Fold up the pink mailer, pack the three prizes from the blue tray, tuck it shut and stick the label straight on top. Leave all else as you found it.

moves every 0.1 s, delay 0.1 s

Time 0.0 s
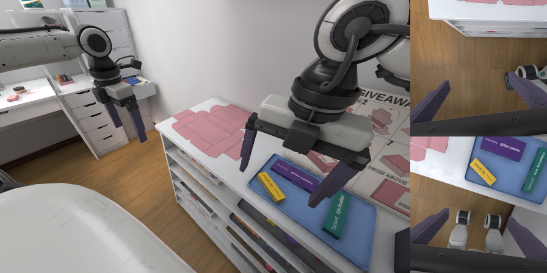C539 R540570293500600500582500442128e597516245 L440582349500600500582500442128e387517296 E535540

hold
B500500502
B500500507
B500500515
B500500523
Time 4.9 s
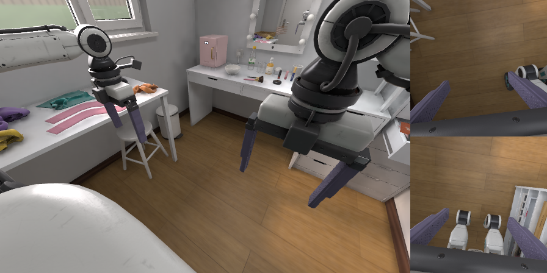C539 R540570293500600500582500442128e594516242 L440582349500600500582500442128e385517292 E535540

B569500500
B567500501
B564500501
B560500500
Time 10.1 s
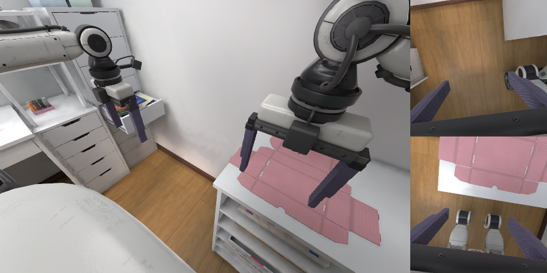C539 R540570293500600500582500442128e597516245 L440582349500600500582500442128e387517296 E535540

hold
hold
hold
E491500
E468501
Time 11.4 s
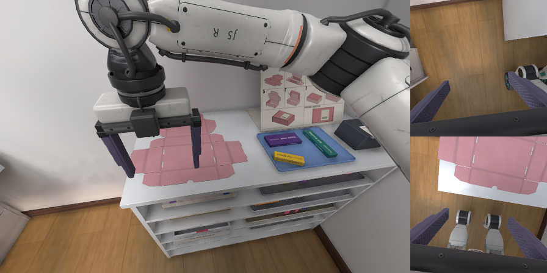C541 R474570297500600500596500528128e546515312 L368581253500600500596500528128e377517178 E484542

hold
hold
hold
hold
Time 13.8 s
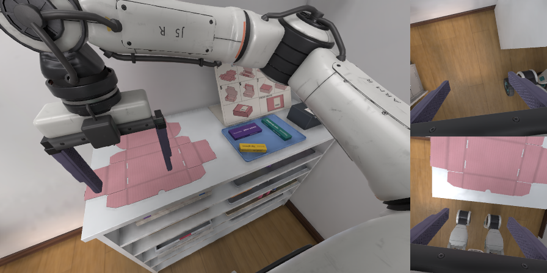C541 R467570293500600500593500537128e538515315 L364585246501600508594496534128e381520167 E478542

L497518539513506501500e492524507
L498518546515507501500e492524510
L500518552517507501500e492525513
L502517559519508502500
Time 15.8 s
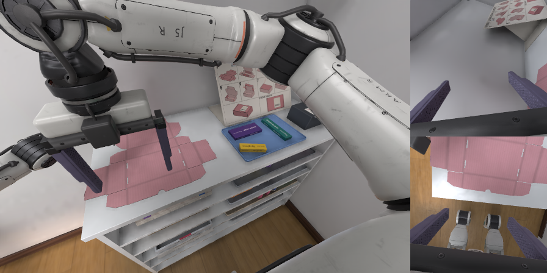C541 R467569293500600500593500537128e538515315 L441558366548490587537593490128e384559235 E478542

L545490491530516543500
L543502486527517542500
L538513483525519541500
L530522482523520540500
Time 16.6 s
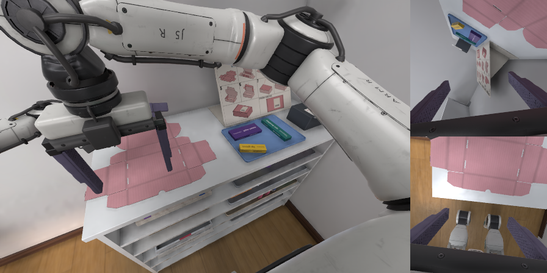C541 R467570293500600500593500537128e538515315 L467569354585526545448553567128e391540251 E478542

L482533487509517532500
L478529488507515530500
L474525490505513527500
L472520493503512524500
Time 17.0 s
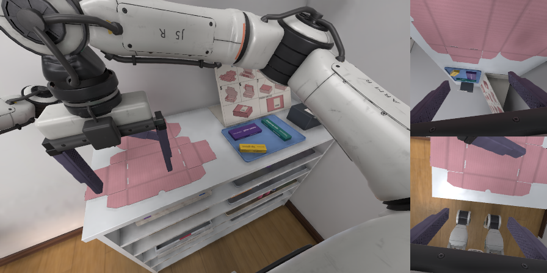C541 R467570293500600500593500537128e538515315 L459583348574559531450518585128e394531254 E478542

L472515494502510520500
L475511495502508517500
L479508496501506514500
L484505498500504510500
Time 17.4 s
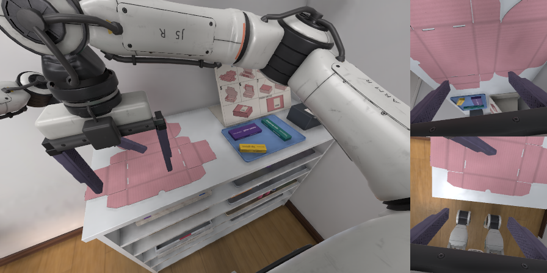C541 R467570293500600500593500537128e538515315 L448589345558578525460501592128e397525256 E478542

L490503499500502506500
L496501499
L499500499500500501500
L500500500
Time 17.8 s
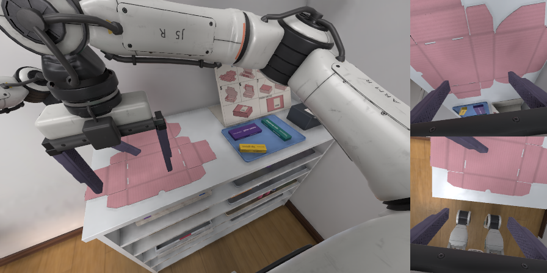C541 R467570293500600500593500537128e538515315 L444590345553582523462498593128e398523256 E478542

hold
R500500500500500500460
R504504503500509500460
R511511508500522500460
R515515511500530500460
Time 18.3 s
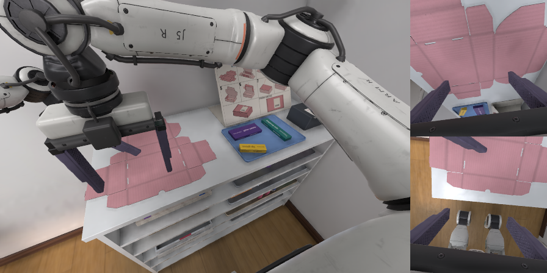C541 R468571294500600500595500533114e539515316 L444590345552582523462498593128e398523256 E478542

R516516512500532500460
R516516511500532500460
R516516511500532500460
R516515512500533500460
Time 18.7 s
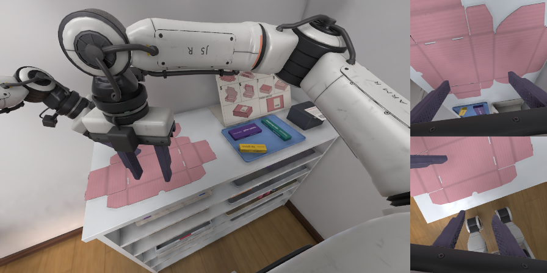C541 R474578299500600500599500486049e547518318 L444590345553582523462498593128e398523256 E478542

R516516512500533500470
R516516511500532500500
R516517511500532500500
R514519511500532500500e515503501
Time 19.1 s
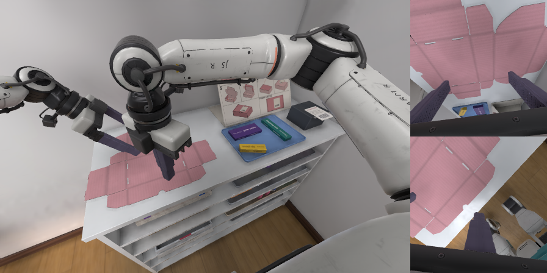C541 R481585304500600500581500441000e555520320 L444590345553582523462498593128e398523256 E478542

R511522510500532500500
R501531504500527500500
R487543497500518500500
R484537495500510500500
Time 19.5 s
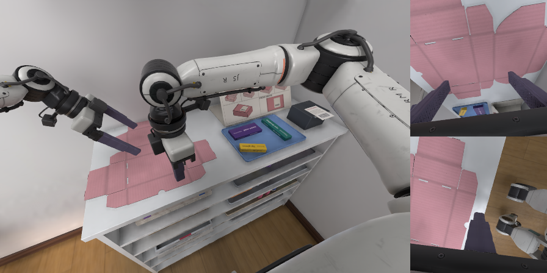C541 R485595307500600500546500411000e559523321 L444590345552582523462498593128e398522256 E478542

R492517497
hold
hold
R500501500 L501502500500500500460
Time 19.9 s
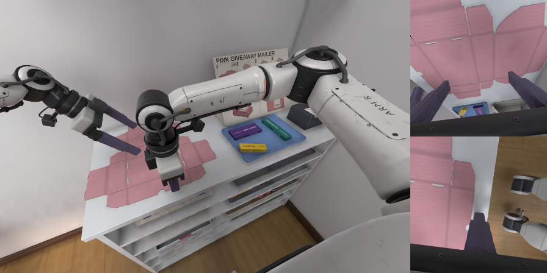C541 R481604306500600500538500407000e554527322 L444590345552582523462498593128e398522256 E478542

R500511499 L506510501500500500460
R500520498 L511519502500500500460
R500518498 L514524503
R500510499 L514524503500500500472
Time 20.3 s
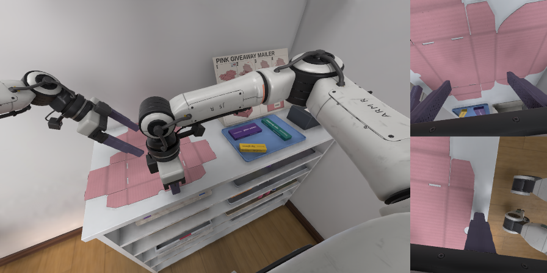C541 R481609306500600500538500407000e554530322 L446594345552582523462498593111e399524257 E478542

R500504499 L514523503
L512522504500500500500
L508522502
L505520501
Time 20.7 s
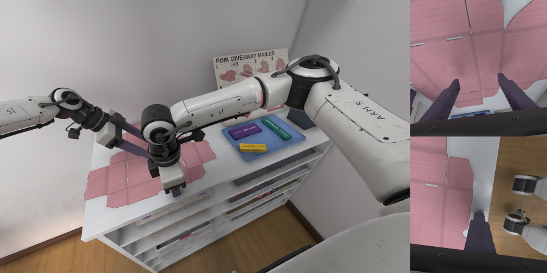C541 R481611305500600500538500407000e553531322 L452604347553582523462498593083e402530260 E478542

L501517501
L500515500
L500515500
hold
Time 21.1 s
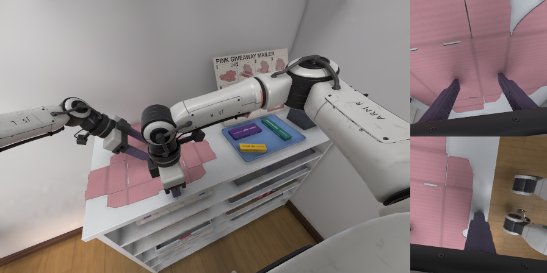C541 R481611306500600500538501407000e553531322 L453609348554581523462499593084e403534262 E478542

hold
R499501503
R498501505
R497501507
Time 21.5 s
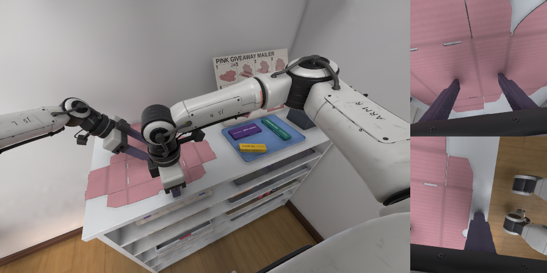C541 R481611306500600500538500408000e553531322 L453609348554581522462500593084e403534262 E478542

R497501508
R497501508
R497501507
hold
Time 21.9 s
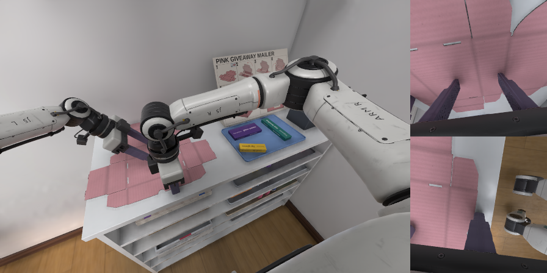C541 R480611308500600500538500408000e553531322 L453609348554581522462500593084e403534262 E478542

hold
hold
R498497505
R498493505
R497489506
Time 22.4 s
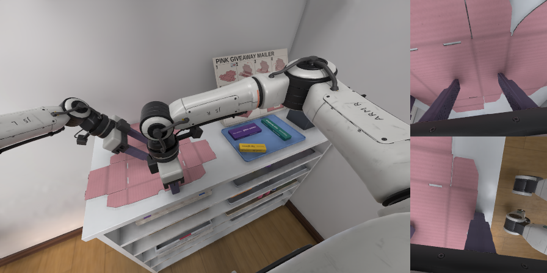C541 R480611308500600499538499408000e553531322 L453609348554581522462500593084e403534262 E478542

R497487507
R496486509
R495486511
R494487513
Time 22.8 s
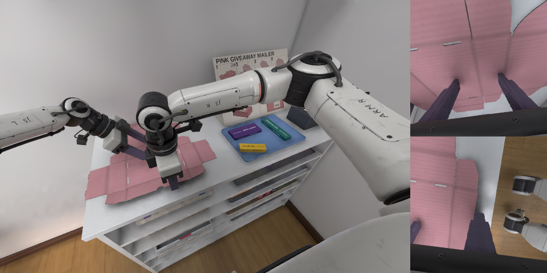C541 R480606309501600499538499408000e553529322 L453609348554581522462500593084e403534262 E478542

R494488514
R493490516
R493492517501499501500
R493496518501493501500
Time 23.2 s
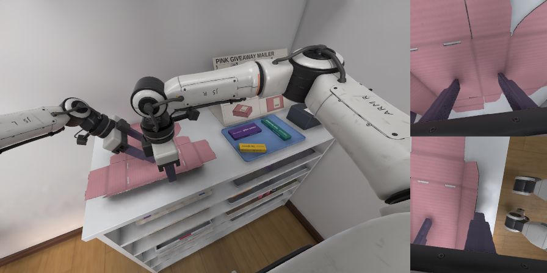C541 R478600313501600499538499408000e552527322 L453609348554581522462499593084e403534262 E478542

R495500517501486501500
R496504518500482502500
R496507518499481504500
R497510519499481505500
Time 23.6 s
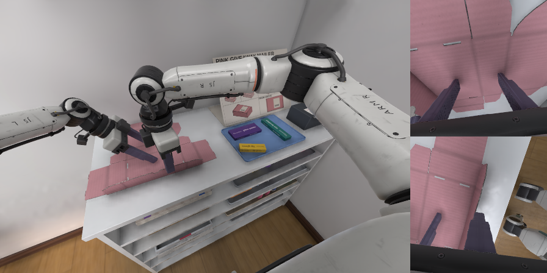C541 R476598319499600500554500416000e552527322 L453609348554581523462499593084e403534263 E478542

R497507519500481505500
R498511518500482504500
R499512517499482505500
R500515515499482505500
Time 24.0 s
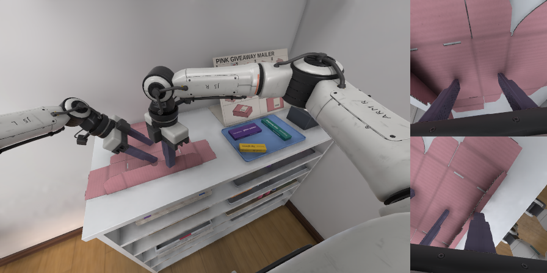C541 R475601326492600497575504434000e555531323 L453609348554581522462500593084e403534262 E478542

R500516512500484504500e506509501
R501516509501487502500e505505500
R502517507502490501500
R503516505501493499500
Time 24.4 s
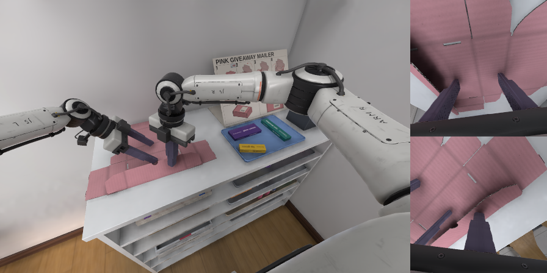C541 R475605330486599495588510454000e558534323 L453609348554581523462499593084e403534263 E478542

R504513504501494499500
R507504502501492499500
R511494498501489499500
R517487492501487498500
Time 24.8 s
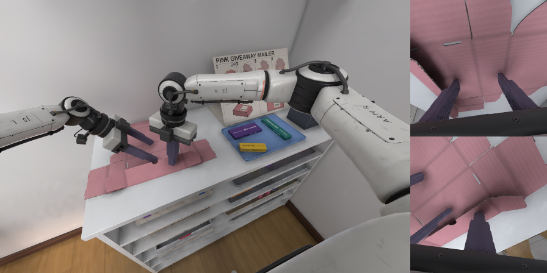C541 R475605331485599495593512465000e560534323 L454609348554581523462500593083e403534262 E478542

R520484486502485499500
R522491484502484500500
R524501485502484501500
R526515489501483500500
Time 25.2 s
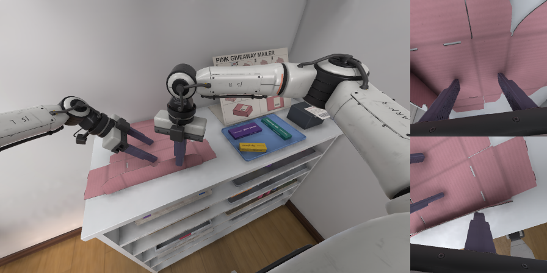C541 R485599324487599496599513489000e571531322 L453608348554581522462500593083e403533262 E478542

R527526495501482500500
R525523505502481501500
R521513513502481501500
R509505521502481500500
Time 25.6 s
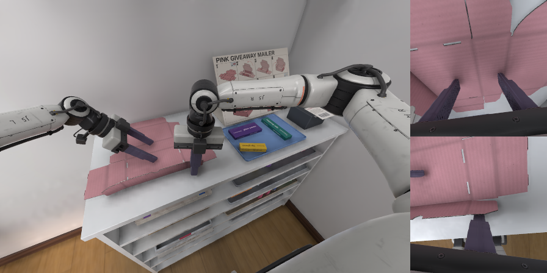C541 R495607323486599495598514514000e579535321 L453608348554581522462500593083e403533262 E478542

R497503526502482500500
R492502525501489500500
R491501522
R487501519e485497503
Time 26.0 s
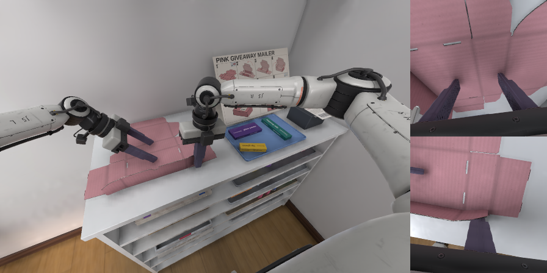C541 R496608332487599494592514537000e578537321 L453609348554581522462500593083e403533262 E478542

R481501515
R477501510
R477501504
R479501500
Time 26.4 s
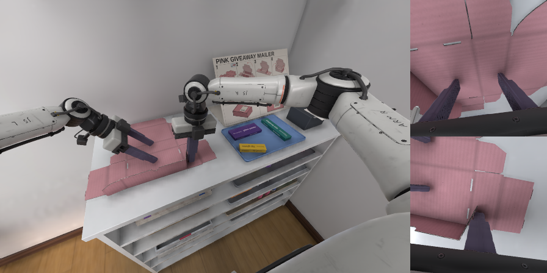C541 R489609338487599494592514537000e570537323 L453609348554581522462500593083e403534262 E478542

R481502496
R483501491
R486501487
R491501485
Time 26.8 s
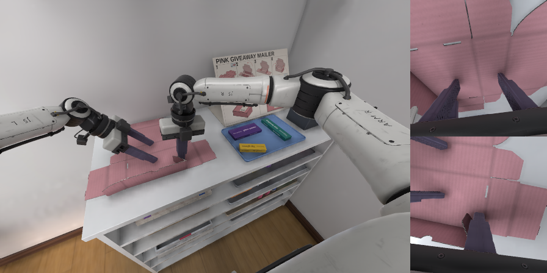C541 R481609336487599495592514537000e562537323 L453609348554581522462500593083e403534262 E478542

R495502485
R497501491
R500501499
R505501512
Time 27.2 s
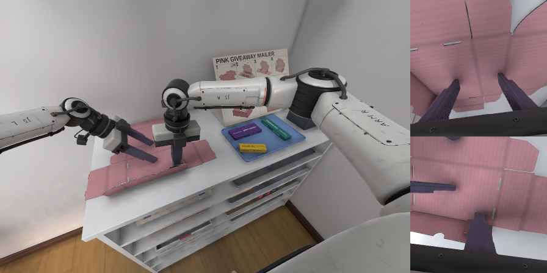C541 R478609330487599495592514537000e561537323 L453609348554581522462500593083e403534262 E478542

R510502523
R515502522
R519501518501500500500
R522498522507500499500
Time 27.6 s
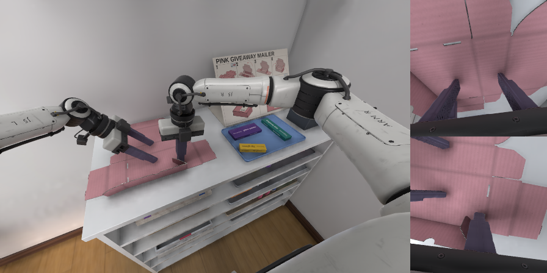C541 R482609336487599495592514537000e564538323 L453609348554581522462500593083e403534262 E478542

R523495532512500499500
R518496542514501499500
R511499549514501499500
R507501551514501499500e499496500
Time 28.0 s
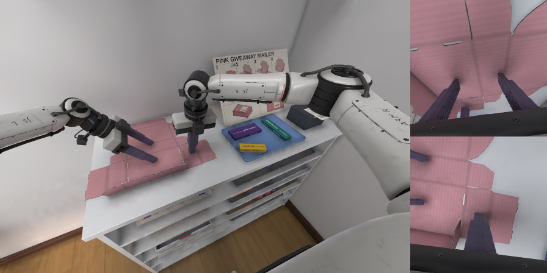C541 R492607352488598512592506538000e571535322 L453609348554581522462500593083e403534262 E478542

R505502549513501499500e497496500
R499507540508501500500
R492513527
R490512513501500500500
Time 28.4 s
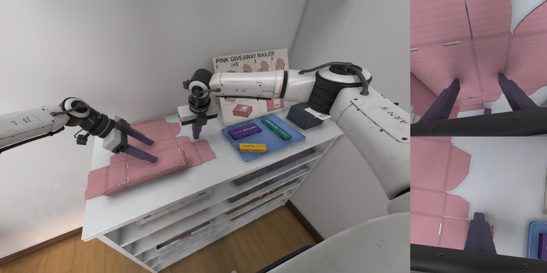C541 R493608369489596526593500538000e569535323 L453609348554581522462500593083e403534262 E478542

R491506503
R492502499
R492501497
R492501497
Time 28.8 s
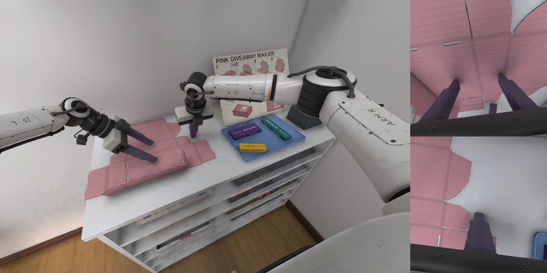C541 R490610372489596527593500537000e565536323 L453609348554581522462500593083e403534262 E478542

R494501499
R495501500
hold
hold
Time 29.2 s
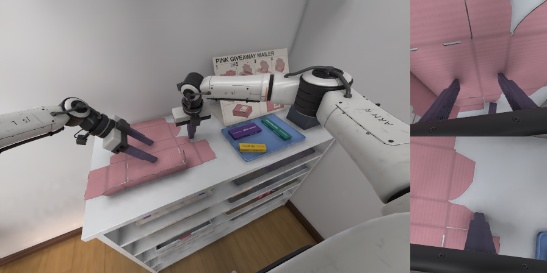C541 R488610371490596528593499537000e563536323 L453609348554581522462500593083e403534262 E478542

R495497500
R495493500
R494490499
R492489499
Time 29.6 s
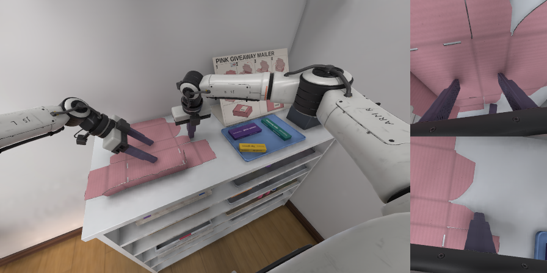C541 R488609371490596528593499537000e563536323 L453609348554581522462500593083e403534262 E478542

R491488498
R489487498
R487488497
R486490497
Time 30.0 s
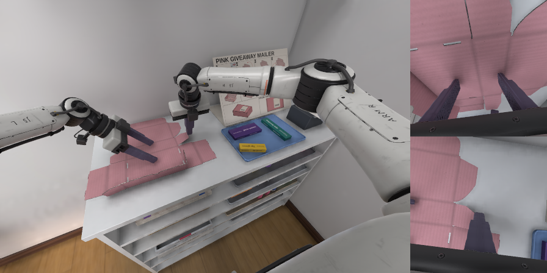C541 R486603370490596528593499537000e562533323 L453609348554581522462500593083e403534262 E478542

R486493496
R485495496
R484498496499499503500
R484502496498499504500
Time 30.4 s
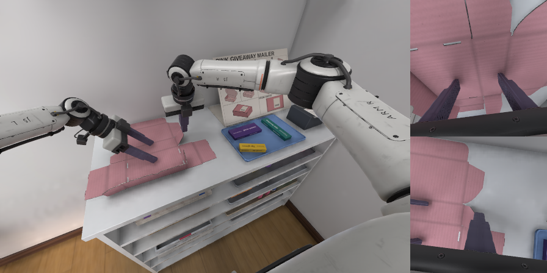C541 R481598368490596528593499537000e558531323 L453609348554581522462500593083e403534262 E478542

R484506495498499504500
R483509495498498504500
R483508495498498505500
R483510495498499505500
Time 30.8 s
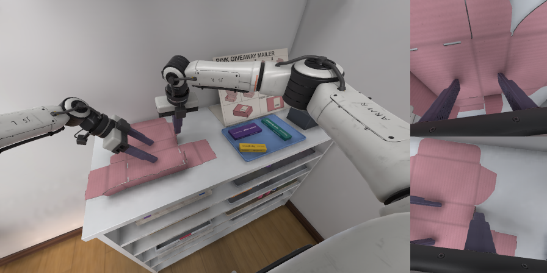C541 R474599365483595524592506540000e555533323 L453609348554581522462500593083e403534262 E478542

R484513495498499504500
R487515496498499504500
R491518498499499503500
R494520499
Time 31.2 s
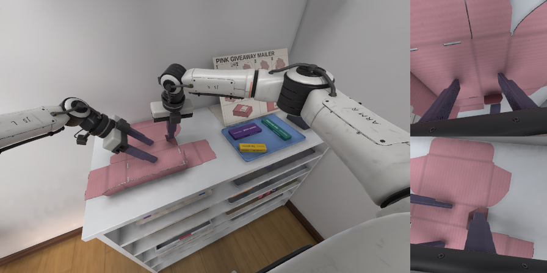C541 R468604363477595522591513541000e554536323 L453609348554581522462500593083e403534262 E478542

R497514500
R500504501 L500511499501501502460
R504490503500500499500 L497493496501502503460
R509480504501501498500 L493474491502504504460
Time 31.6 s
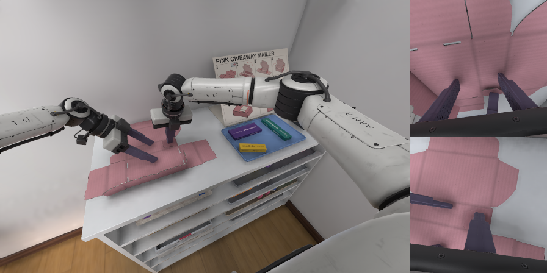C541 R467609362476595522590514541000e553539323 L453609348554581522462499593083e403534262 E478542

R514477505501501497500 L485464482505509505500
R518479506502501496500 L477470470506514507460
R519479504504501497500 L474477466506516508460e478477473
R517475497507501499540 L474478466505516508460
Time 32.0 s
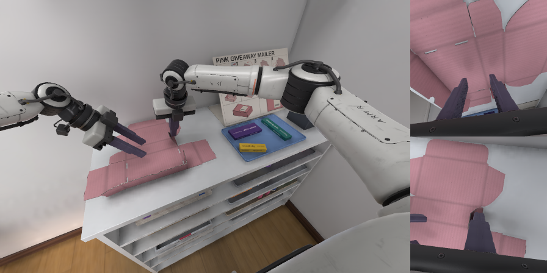C541 R472600364480595524591509540000e556533322 L447598339550584521475491596040e396524254 E478542

R514475489509501501540 L478481468505517508500
R508481482509501501540 L483486471505517508500
R501488475509501501540 L490493476504517507500
R497492471509501502540 L495498479504518507500
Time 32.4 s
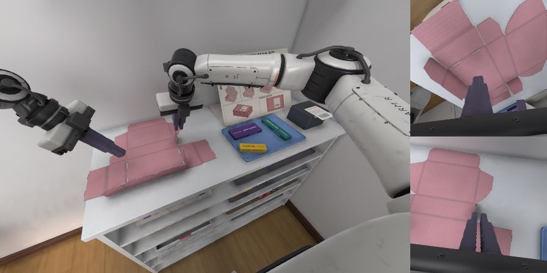C541 R478590360480591536592505540019e565527322 L438590326544588518500480598000e388517243 E478542

R494496469508501502540 L497501481503518507500
R491498470508501502534 L499502483503517506500
R485503473508501502500 L500503484504517506500e499495496
R480508476507501501500 L501504484504517506500
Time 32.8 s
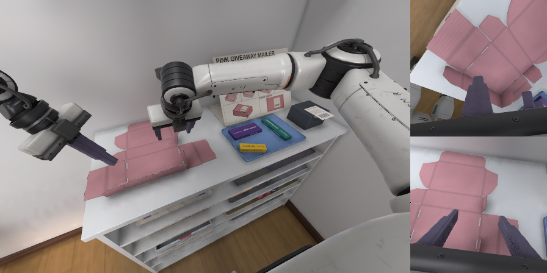C541 R476587347478585548592502539093e565525321 L436589317539591512528476593000e386516239 E478542

R477511479506501501500 L502504484503517507500
R477512483505500501500 L502505485503517507500
R486508490 L501504485504518506500
L501504484504518506500
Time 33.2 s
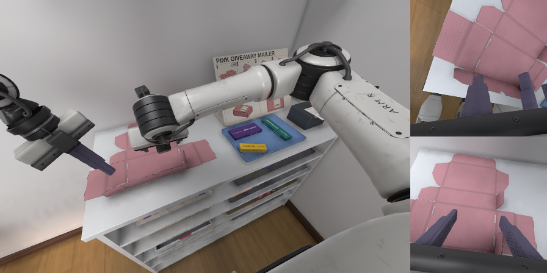C541 R466592337477579557593500538093e551526321 L437591310531595508556475579000e385515237 E478542

L501504485503517506500
R500500500 L502504485503517506500
L501504485504517506500
L501504485504517507500e500494496
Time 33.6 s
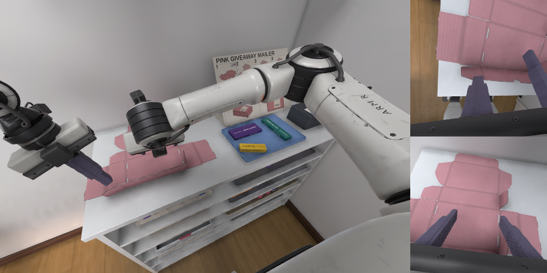C541 R465592337477579557593500538093e551526321 L438593304525597506575477562000e384514235 E478542

L501504486503517507500e501494497
L501504487503516506500e500496497
L501502491502510503500
L500500497
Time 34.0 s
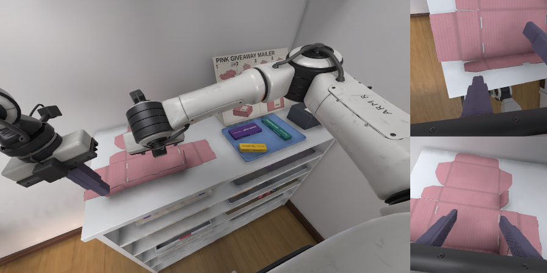C541 R465592337477579557593500538093e551526321 L438594297517598506590482540000e384512233 E478542

R500501500
hold
R500503500 L501502499
R500519499 L501512497
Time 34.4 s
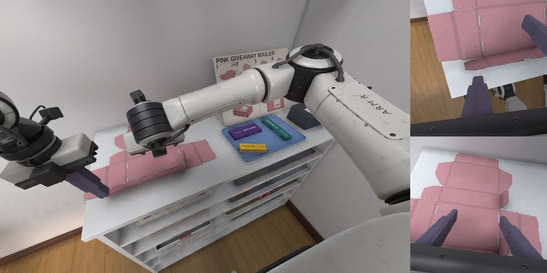C541 R465592337477579557593500538093e551526321 L438595297517598507591482537000e384512233 E478542

R499535498 L501522495
R499539499 L501524496
R500534500 L501521498
R500528500 L500519500
